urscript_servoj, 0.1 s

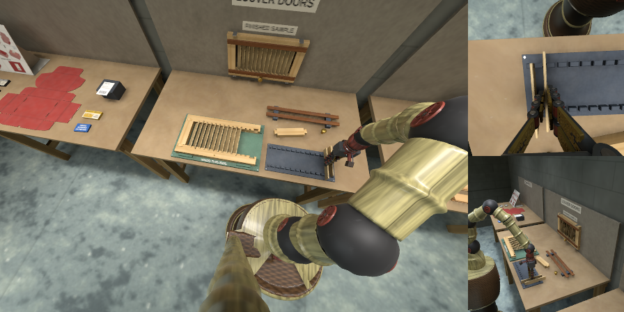R joints 31 6 43 97 0 33 -32, 446 -253 44, 0 0 -100, 0 100 0, 5. Torso joints 267. Base. Head 11 66. Camera 35 199 847, 40 8 -91, 19 -98 0
servoj([0.5482, 0.1107, 0.7505, 1.6986, 0.0024, 0.5807, -0.5541])
rq_move(245)
set_torso([0.267])
set_base([0.000, 0.000, 0.0000])
set_head([0.1872, 1.1501])

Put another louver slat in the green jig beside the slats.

servoj([0.5451, 0.0713, 0.7230, 1.7154, 0.0081, 0.6337, -0.5556])
rq_move(255)
set_base([0.000, 0.000, -0.0001])
